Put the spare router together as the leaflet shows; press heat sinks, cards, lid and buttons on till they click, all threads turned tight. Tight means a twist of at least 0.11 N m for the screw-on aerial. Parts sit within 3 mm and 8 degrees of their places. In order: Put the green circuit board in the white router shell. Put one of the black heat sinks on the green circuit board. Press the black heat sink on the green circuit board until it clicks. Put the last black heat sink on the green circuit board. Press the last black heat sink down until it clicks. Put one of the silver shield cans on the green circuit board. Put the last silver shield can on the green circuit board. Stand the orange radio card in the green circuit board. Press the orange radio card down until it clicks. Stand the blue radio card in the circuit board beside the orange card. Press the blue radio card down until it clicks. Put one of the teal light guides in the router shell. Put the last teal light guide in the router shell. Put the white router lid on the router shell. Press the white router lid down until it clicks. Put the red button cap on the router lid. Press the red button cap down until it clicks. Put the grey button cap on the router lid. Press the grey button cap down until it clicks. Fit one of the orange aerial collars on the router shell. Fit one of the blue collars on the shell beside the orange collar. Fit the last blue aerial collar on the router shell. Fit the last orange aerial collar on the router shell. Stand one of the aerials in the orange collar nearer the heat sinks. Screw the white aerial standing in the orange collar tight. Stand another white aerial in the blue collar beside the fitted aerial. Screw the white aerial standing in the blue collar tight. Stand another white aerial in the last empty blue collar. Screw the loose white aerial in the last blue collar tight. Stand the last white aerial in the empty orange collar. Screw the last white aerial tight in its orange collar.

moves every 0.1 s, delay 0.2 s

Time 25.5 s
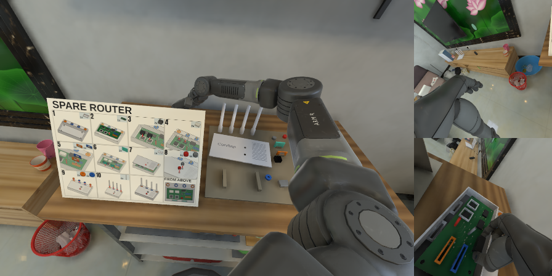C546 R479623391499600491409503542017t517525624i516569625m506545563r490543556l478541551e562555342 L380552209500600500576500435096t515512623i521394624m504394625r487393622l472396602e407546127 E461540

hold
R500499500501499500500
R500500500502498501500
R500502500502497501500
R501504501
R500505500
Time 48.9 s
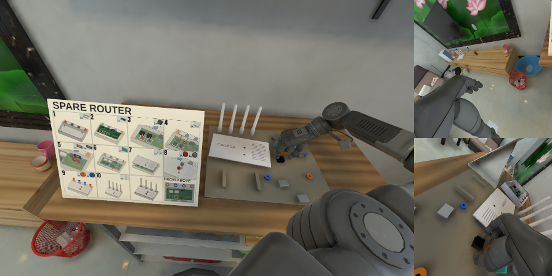C545 R584625354500600499400500500020t515523625i515571626m507543574r490540566l479539559e622557285 L380552209500600500576500435096t515512623i521394624m504394625r487393622l472396602e406546128 E461540

hold
hold
R495502501500501500500
R491505501501502500500
R491506501
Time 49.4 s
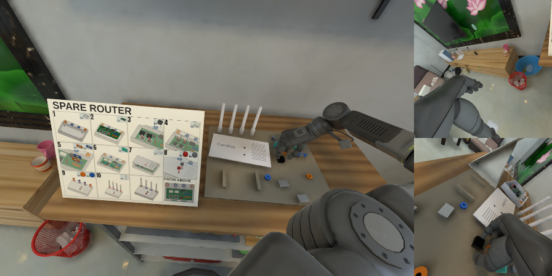C545 R584625354500600500400500501020t515523625i515571626m507543574r490540566l479539559e622557285 L380552209500600500576500435096t515512623i521394624m504394625r487393622l472396602e406546128 E461540

R495504500
hold
hold
hold
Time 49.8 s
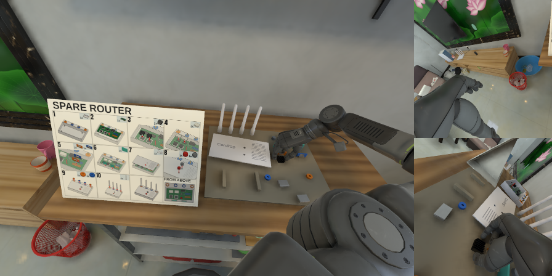C545 R582627354500600500400500502020t515523625i515571626m507543574r490540566l479539559e622558286 L380552209500600500576500435096t515512623i521394624m504394625r487393622l472396602e406546128 E461540

Rt500506500i500493500
hold
Rt500506500i500493500
Rt500505500i501493500
Rt500501499i500497499
Rt501507498i502491497m500500499r500500499l500500499
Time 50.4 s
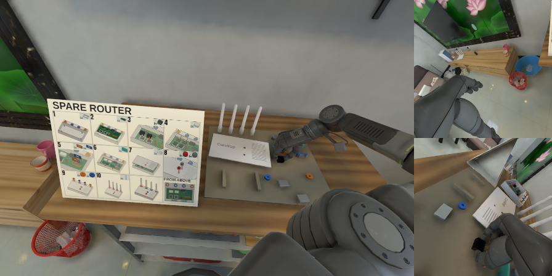C545 R582627354500600500400500502011t515528625i515564626m507543574r490540566l479539559e622558286 L380552209500600500576500435096t515512623i521394624m504394625r487393622l472396602e406546128 E461540

Rt501514496i502486495m500500497r500500497l500500497
Rt502519494i503483494
Rm500500497r500500497l501500497
Rm500500497r500500497l501501498
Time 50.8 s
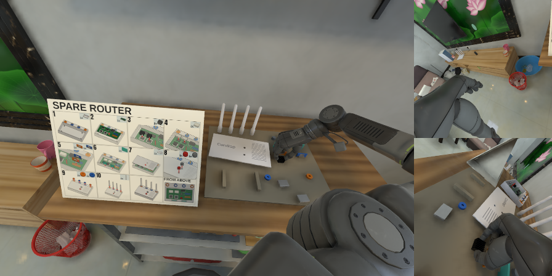C546 R582627354500600500400500502009t515529624i515562625m507544572r490540564l479539557e622558285 L380552209500600500576500435096t515512623i521394624m504394625r487393622l472396602e406546128 E461540

R499500501t501517495m500500497r500500497l501501498
Rm500500497r500500497l500500498
hold
R499498500t502517495m500500497r500501497l500500498
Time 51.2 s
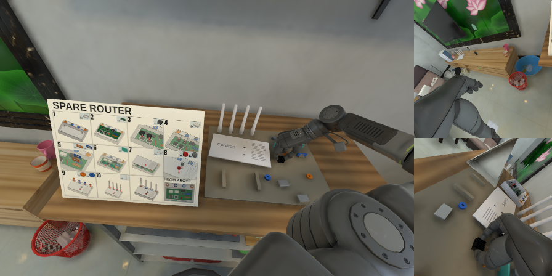C545 R582627354500600500400500502009t515529624i516563625m507544568r490540560l479540554e622558286 L380552209500600500576500435096t515512623i521394624m504394625r487393622l472396602e406546128 E461540

R500494500e501503496
R499488500m500500497l500501498
R493474502r499501499
R484463504500501499500
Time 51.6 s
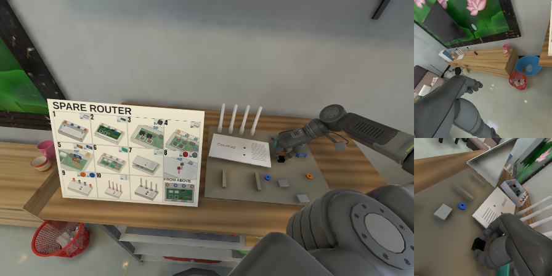C545 R582625354500600501400500502009t515529624i516563625m507544565r490541558l479540552e622559285 L380552209500600500576500435096t515512623i521394624m504394625r487393622l472396602e406546128 E461540

R465468509500503499500m500501498r500501499l500501499
R447482514499505500500
R436494517499506500500
R434498518500506500500r499501499
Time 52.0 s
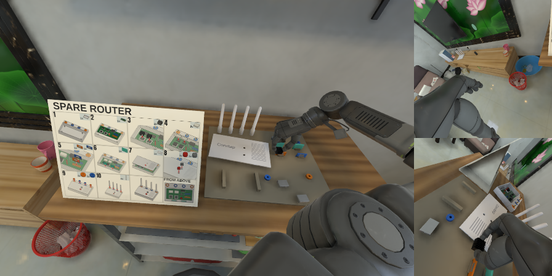C545 R570614357500600500400500505009t515529624i516563625m507545563r490542557l478541551e621556289 L380552209500600500576500435096t515512623i521394624m504394625r487393622l472396602e406546128 E461540

R433500518500506500500e484500536
R434499517500506501500
R434499517500506501500
R434498517501506501500
